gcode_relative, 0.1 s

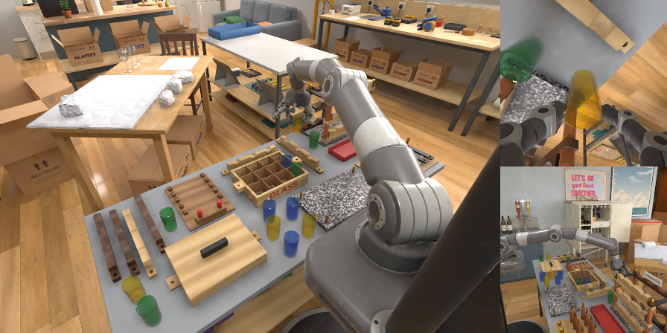R 799 -415 136, 19 -27 -94, 85 53 3, 41, tips 0 -34 176, 30 112 168, 0 30 177, -30 112 167. Base. Camera -80 447 784, 66 -43 -62, -56 -82 -3

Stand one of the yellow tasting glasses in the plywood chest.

G91 G1 X-5.3 Y10.4 Z12.4 A-0.1 B-0.1 C0.8 S26.0
M100 (index) 0.0 -1.0 0.8
M100 (ring) 0.0 -2.3 1.7
